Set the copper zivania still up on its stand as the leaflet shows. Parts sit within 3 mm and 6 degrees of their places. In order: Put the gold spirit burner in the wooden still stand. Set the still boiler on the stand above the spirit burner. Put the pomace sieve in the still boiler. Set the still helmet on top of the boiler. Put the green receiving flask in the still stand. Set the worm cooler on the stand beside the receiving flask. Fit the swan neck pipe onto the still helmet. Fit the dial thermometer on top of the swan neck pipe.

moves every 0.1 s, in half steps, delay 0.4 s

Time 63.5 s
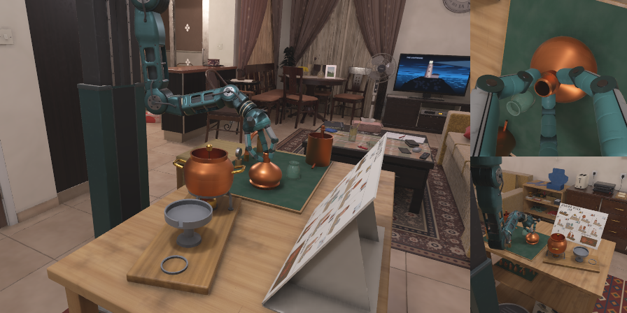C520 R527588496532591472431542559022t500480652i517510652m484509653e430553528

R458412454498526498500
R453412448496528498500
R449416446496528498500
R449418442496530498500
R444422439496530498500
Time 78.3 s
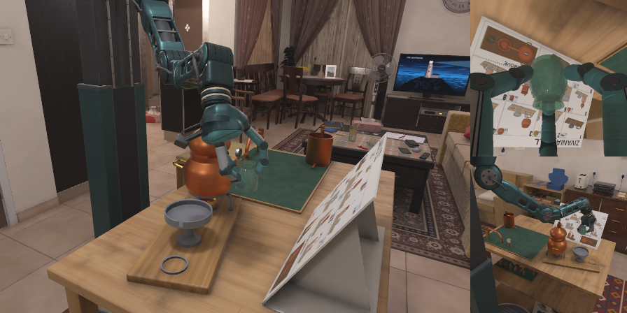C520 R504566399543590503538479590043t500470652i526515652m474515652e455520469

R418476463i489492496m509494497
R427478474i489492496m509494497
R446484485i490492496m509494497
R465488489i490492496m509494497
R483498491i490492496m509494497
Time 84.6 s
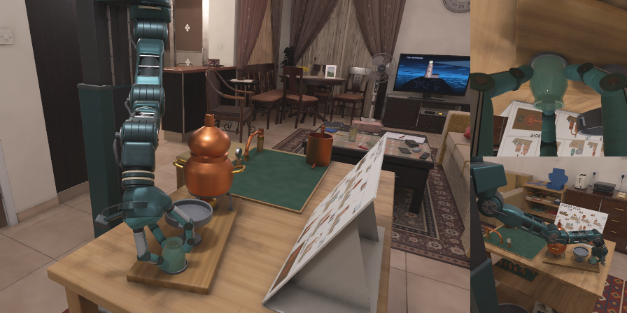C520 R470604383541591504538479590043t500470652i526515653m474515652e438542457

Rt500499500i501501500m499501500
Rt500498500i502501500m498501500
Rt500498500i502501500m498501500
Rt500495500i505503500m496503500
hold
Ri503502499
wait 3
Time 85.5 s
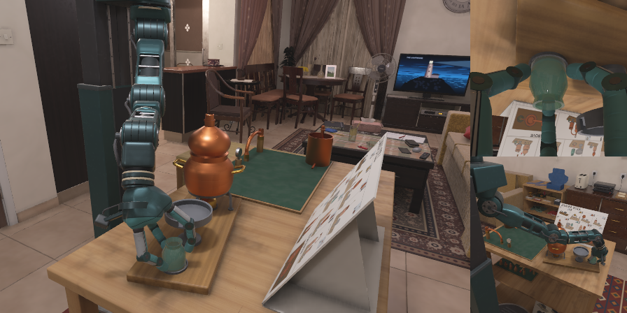C520 R470604383541591504538479590053t500465653i530518653m470517652e438542457

R497492488t500496500i503502500m497502500
R493476489t500491500i507504500m492505500
R491462489t500486500i512507500m488507500
R489454491t500483500i515509500m485509500
R487440493496498500500t500482500i516509500m484509500
R486426497492496499500t500482500i516509500m483510500
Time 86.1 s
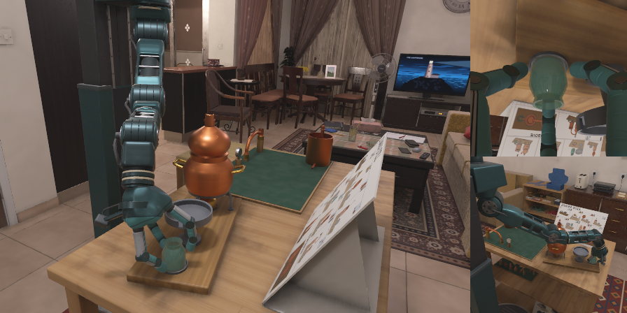C520 R469602383541591503538480590061t500461653i534519652m467519652e438543458

R495412508488496497500t500486500i513507500m487508500
R508406521486496497500
R527410534484494497500
R542416543484494495500
R555428551483494493500
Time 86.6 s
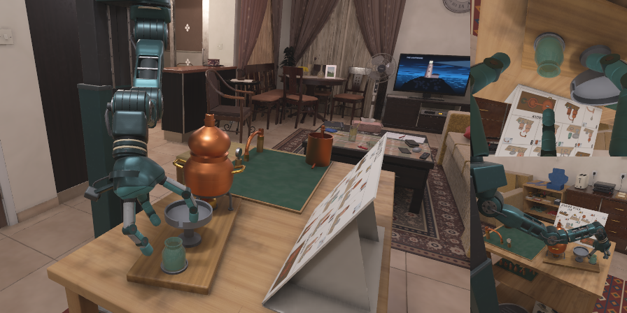C520 R466587383541591501537483591106t500438653i553530653m447530653e436545459

R561436557485496491500
R566444561485496489500
R570450564485494489500
R570458566487492487500
R570460568486492483500
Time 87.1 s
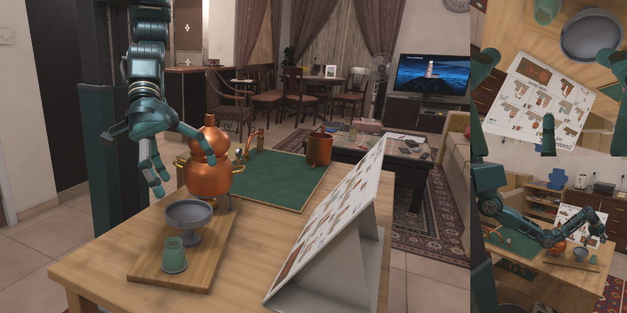C520 R476561395545588487533497594123t500430653i560535653m440535653e441553466

R570466568488492481500
R570470570488490479500
R574476568490488479500
R580486563492486479500
R585504555496484480500
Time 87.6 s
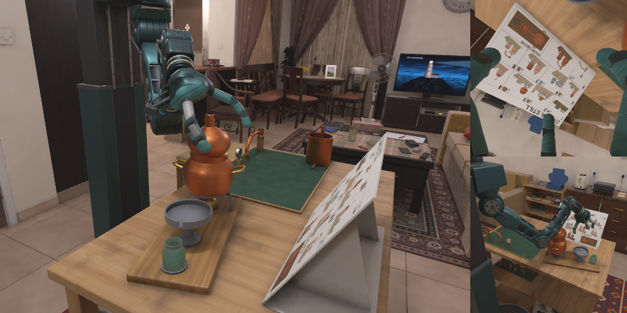C520 R494548414557579478528507596123t500430653i560535653m439535653e449559475

R590522544501484484500
R591542530505488492500
R588558520508490497500
R584568521510490501500
R578574523512492503500
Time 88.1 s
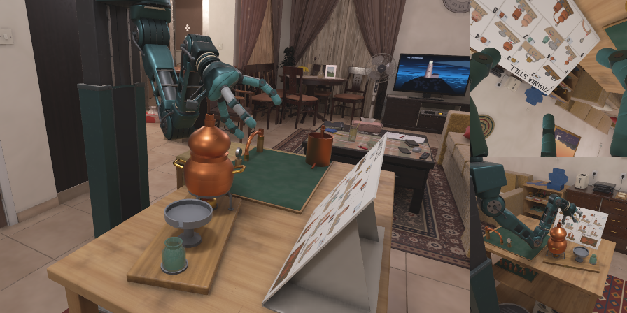C520 R516544432573566480518509598123t500430653i560535653m439535653e455565486

R571576530510494505500
R566572540511494509500
R561562557511494511500
R556550571509494511500
R550534584507496509500
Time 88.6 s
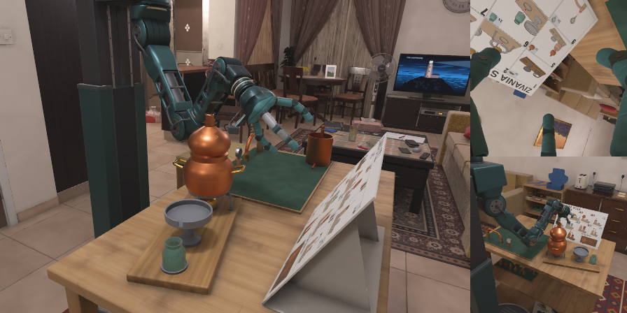C520 R539560439574566492510500600123t500430653i560535653m439535653e461566493

R542518595507498509500
R535504599507498509500
R531496602507500507500
R529494602507502507500
R527496602507502507500
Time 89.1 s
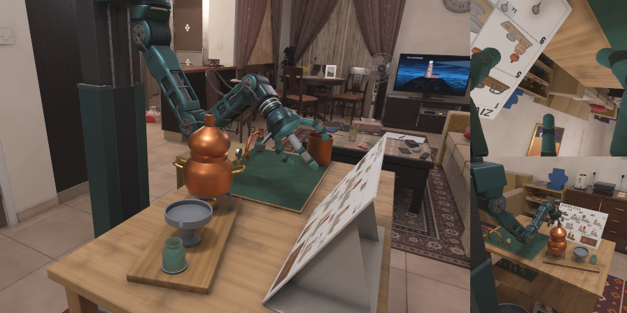C520 R554573459568573501505493600123t500430653i560535653m439535653e468566502

R529500602507500507500
R529506600507500507500
R531510602507500509500
R533512602507500509500
R533514600507500509500
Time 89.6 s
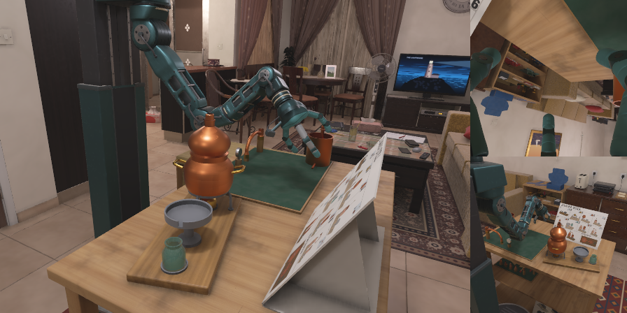C520 R562572487563578505507488599123t500430653i560535653m439535653e476565514

R531512600507500509500
R529508602507500507500
R529506602507500507500
R527502602507500509500
R523498600507500509500
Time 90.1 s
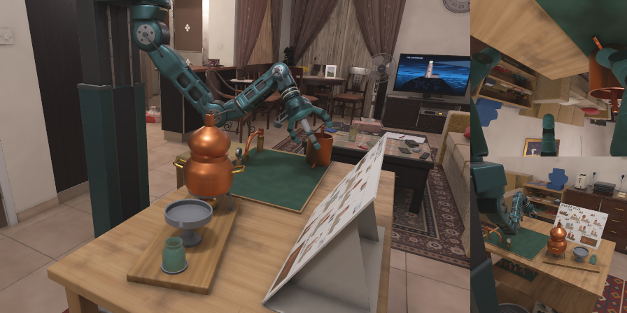C520 R571575515556582509509483598123t500430653i560535653m439535653e484559527

R518498591505502510500
R515502577505502510500
R511504551505502510500
R506508526505502508500
R501506508
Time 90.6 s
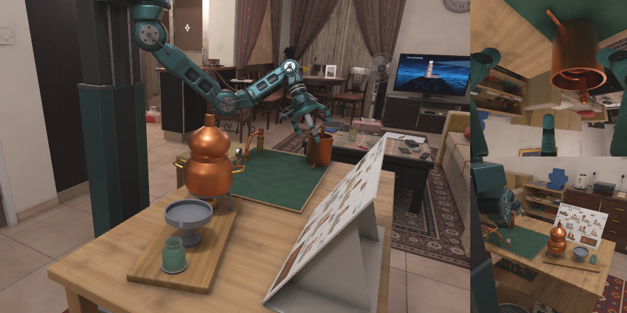C520 R578575543549586513511479597123t500430653i560535653m439535653e492549541

R498502500502500502500
hold
hold
hold
hold
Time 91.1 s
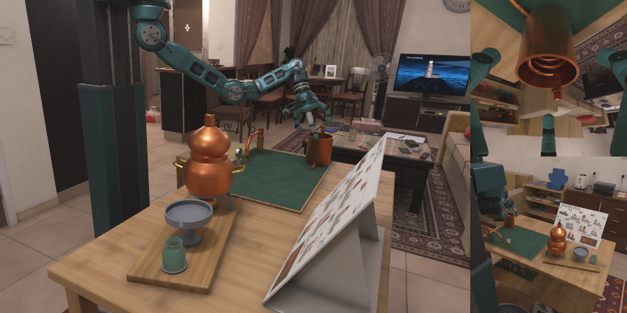C520 R581577554544589515514477596123t500430653i560535653m439535653e495543545

R496500496
hold
R496500496
R496500496
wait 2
R502512500
R510526501
R514538503
R518544504
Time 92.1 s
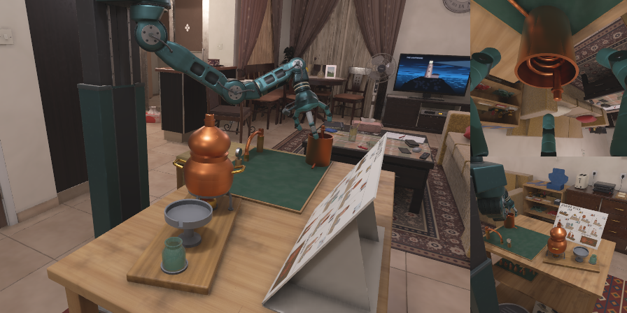C520 R581576554543589515514477596123t500430653i560535653m439535653e496543544

R516544505
R512540503
R506530501
R500520500498500500500
hold
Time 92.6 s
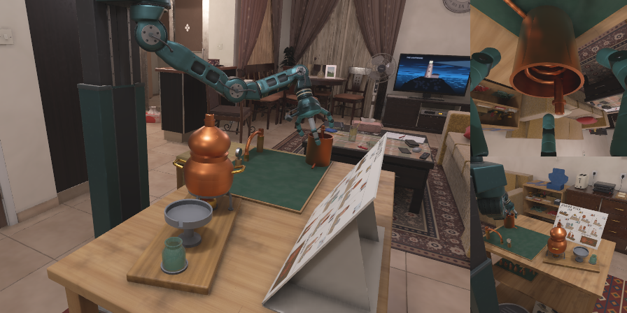C520 R585585555543589515514477596123t500430653i560535653m439535653e498539545

hold
hold
hold
hold
Rt500506500i496498500m503498500
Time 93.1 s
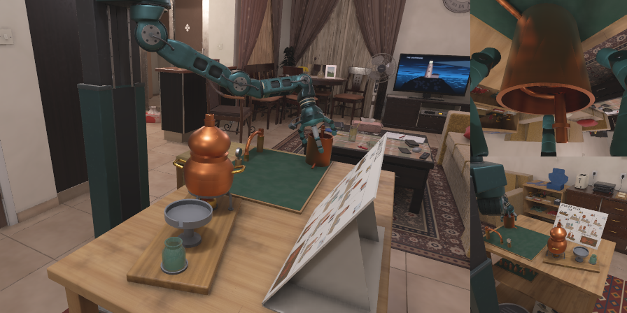C520 R588591556543589514514478596123t500430653i560535653m439535653e500535546

hold
Ri496498500m503498500
Ri496498500m504498500
Ri496498500
Rt500501500i496498500m504498500
Rt500502500i496498500m504498500
Rt500503500i496498500m504498500
Rt500503500i496498500m504498500
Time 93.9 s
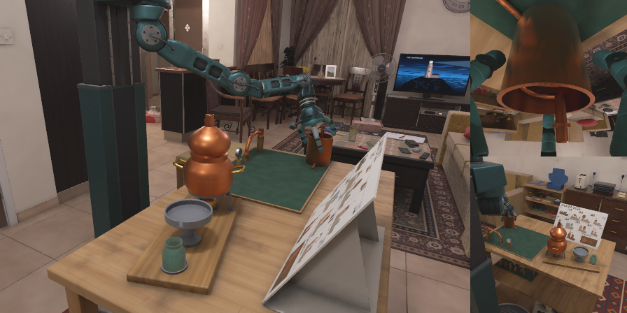C520 R588591556543589514514478596114t500435653i556532653m443533653e499535546

Rt500503500i496498500m499500500
Rt500499500i496498500
Ri499500500
Rt500509500i489493500m514492500
Rt500521498i476486496m526485497
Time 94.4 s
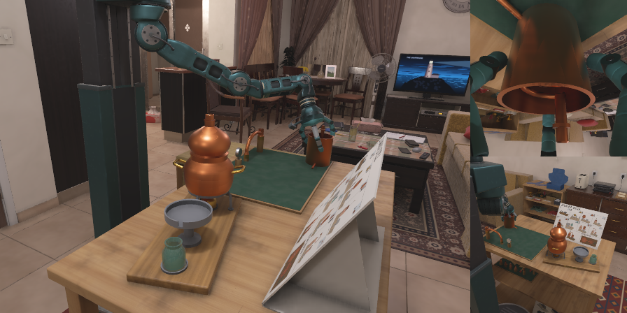C520 R588591556543589514514478596104t500438653i550529652m447531653e500535546

Rt500528497i466481492m535480494
hold
Rt500526497m533481494
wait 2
R490484495
R491468493502500498500
